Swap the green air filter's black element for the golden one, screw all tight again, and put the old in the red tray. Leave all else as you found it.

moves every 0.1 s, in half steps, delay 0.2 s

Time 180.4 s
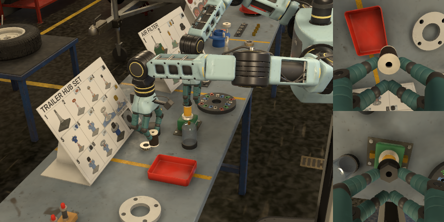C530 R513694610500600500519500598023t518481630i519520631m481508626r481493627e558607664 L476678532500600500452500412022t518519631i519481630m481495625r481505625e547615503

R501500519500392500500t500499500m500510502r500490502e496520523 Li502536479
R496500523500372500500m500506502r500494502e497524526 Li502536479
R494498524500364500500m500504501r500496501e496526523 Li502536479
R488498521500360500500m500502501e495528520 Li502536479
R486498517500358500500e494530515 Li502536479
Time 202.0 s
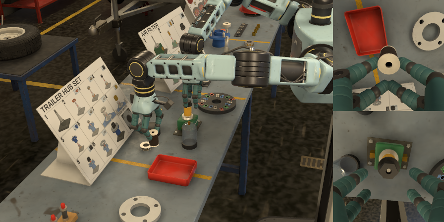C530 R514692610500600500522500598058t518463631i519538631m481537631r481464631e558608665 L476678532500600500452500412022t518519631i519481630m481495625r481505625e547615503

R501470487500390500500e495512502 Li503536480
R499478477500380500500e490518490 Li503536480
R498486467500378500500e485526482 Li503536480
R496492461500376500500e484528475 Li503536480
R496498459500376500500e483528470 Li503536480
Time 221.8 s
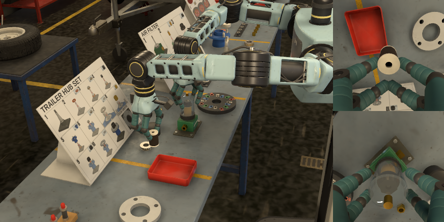C530 R509696611500600500417500444048t518468631i519532631m481532631r481468631e555627671 L476678532500600500452500412022t518519631i519481630m481495625r481505625e547615503

R502498501500360500500 Li504536480
R503500502500360500500e500506500 Li504536480
R503500502500360500500 Li504536479
R503498502500362500500 Li504536479
R503498502500362500500 Li504536480
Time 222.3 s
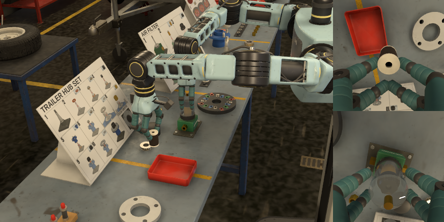C530 R509696611500600500502500400048t518468631i519532631m481532631r481468631e554629671 L476678532500600500452500412022t518519631i519481630m481495625r481505625e547615503

R502498501500370500500e500508500 Li504536480
R502500501500384500500 Li504536480
R502500501500412500500t500510500i500495500m500490500r500505500 Li504536479
R503500502500444500500 Li504536479
R503498502499470502500t500505500i500495500m500495500r500505500 Li504536480
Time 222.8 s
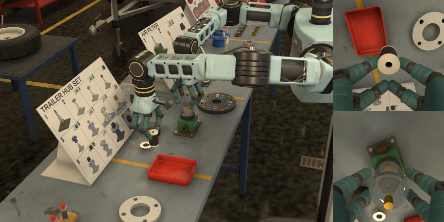C530 R509696611500600500580500440048t518468631i519532631m481532631r481468631e554630672 L476678532500600500452500412022t518519631i519481630m481495625r481505625e547615503

Rt500498500i500495500m500500499r500505500 Li504536480
Ri500495500r500505500 Li504536480
Rt500501500i500499500m500498500r500502500 Li504536479
Rt500512497i500485495m500483496r500516495 Li504536479
Rt500521493i500471488m500469489r500530488 Li504536480
Rt500526489i500462481m500462481r500538480 Li504536480
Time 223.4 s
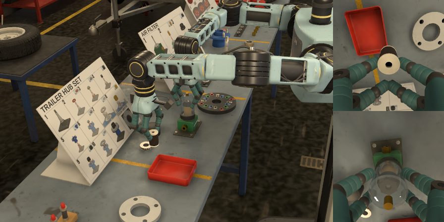C530 R509696611500600500590500456038t519472631i519526631m481527631r481473632e555631672 L476678532500600500452500412022t518519631i519481630m481495625r481505625e547615503

Rt500525490i500464482r500537482 Li504536480
R503498502500514500500t499524491m500463481r500536482 Li504536479
R503498502500542500500t499523491e498494495 Li504536479
R503498502500576500500 Li504536480
R502498501502606501500 Li504536480
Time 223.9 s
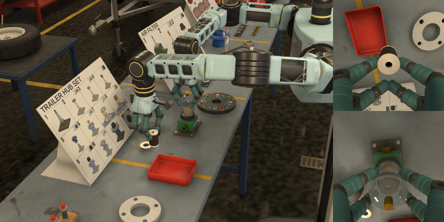C530 R509696611500600500589500454031t520476630i519524630m481524631r481476631e555631672 L476678532500600500452500412022t518519631i519481630m481495625r481505625e547615503

R503498502502626501500e498494492 Li504536480
R503498502500638500500 Li504536479
R503498502500642500500 Li504536479
R502498501500644500500e500492496 Li504536480
R502498501500642500500 Li504536480
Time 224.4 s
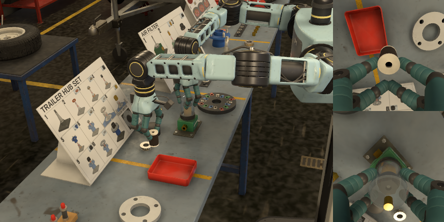C530 R509696611500600500538500408031t519476630i519524630m481524631r481476631e555629672 L476678532500600500452500412022t518519631i519481630m481495625r481505625e547615503

R503498502500642500500 Li504536480
R503498502500642500500e500490496 Li504536479
R503498504500644500500 Li504536479
R503498502500644500500 Li504536480
R503498504500644500500e500490496 Li504536480
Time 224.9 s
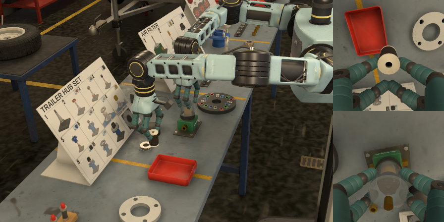C530 R509696611500600500443500418031t519476630i519524630m481524631r481476631e555628671 L476678532500600500452500412022t518519631i519481630m481495625r481505625e547615503

R503498502500642500500 Li504536480
R503498502500642500500 Li504536479
R503498502500642500500e499490493 Li504536479
R503498502500644500500 Li504536480
R503498502499644502500 Li504536480
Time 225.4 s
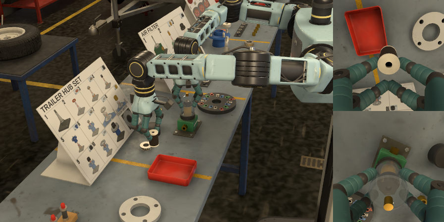C530 R509696611500600501400500505031t519476630i519524630m481524631r481476631e555626671 L476678532500600500452500412022t518519631i519481630m481495625r481505625e547615503

R503498502499644502500e500490496 Li504536480
R503498502499644502500 Li504536479
R503498502500642500500e500484491 Li504536479
R503498502500632500500 Li504536480
R503498502500612500500 Li504536480
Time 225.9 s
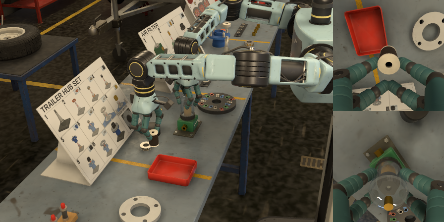C530 R509696611500600500451500587031t519476630i519524630m481524631r481476631e555623670 L476678532500600500452500412022t518519631i519481630m481495625r481505625e547615503

R503496502499582502500t499512497i500481494m500480493r500519494 Li504536480
R503496502499550502500t500501500i500501500m500501500r500501500 Li504536479
Rt500498500i500502500m500502500r500498500 Li504536479
R503498502500502500500t500496500i500504500m500504500r500496500 Li504536480
R503498504500478500500t500494500i500505500m500505500r500494500 Li504536480
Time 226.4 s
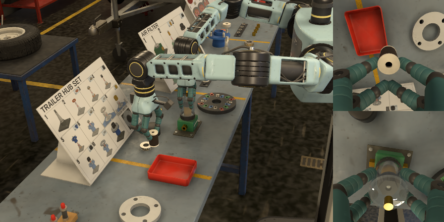C530 R509696611500600500522500598033t519475630i519525631m481525631r481475631e555621669 L476678532500600500452500412022t518519631i519481630m481495625r481505625e547615503

R503498504500450500500t499494500i500506500m500506500r500494500e500504500 Li504536480
R501498503500422500500t499496501i500504500m500503500r500496500 Li504536479
R502500501500394500500 Li504536479
R502500501500376500500e497516501 Li504536480
R503500502500366500500 Li504536480
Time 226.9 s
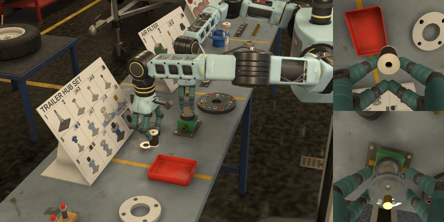C530 R509696611500600500503500600047t519468630i519532631m481532631r481468631e555622669 L476678532500600500452500412022t518519631i519481630m481495625r481505625e547615503

R503500502500362500500e499512502 Li504536479
R503498502500360500500 Li504536479
R502498501500360500500 Li504536480
R503498502498360499500e497514501 Li504536480
R502500501498360499500 Li504536479
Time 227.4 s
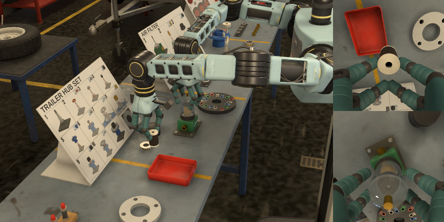C530 R509696611500600500422500563048t519467631i519532631m481532631r481468631e555624670 L476678532500600500452500412022t518519631i519481630m481495625r481505625e547615503

R502500501500360500500 Li504536479
R503500502500360500500e498510499 Li504536480
R503498502500360500500 Li504536480
R503498502500360500500 Li504536479
R503498502500362500500e498510499 Li504536479
